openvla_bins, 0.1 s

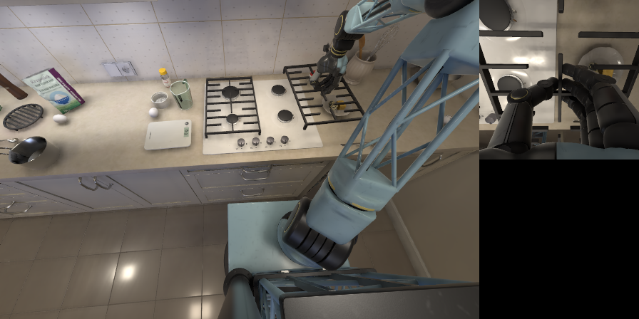R 391 -351 865, 3 40 92, 100 -7 0, 1, tips 0 -11 175, 30 12 177, 0 13 178, -30 10 179. Base. Camera 713, 0 -49 -87

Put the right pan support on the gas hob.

112 124 130 128 128 128 0 128 128 128 128 128 128 128 128 128 128 128 128 128 128 128
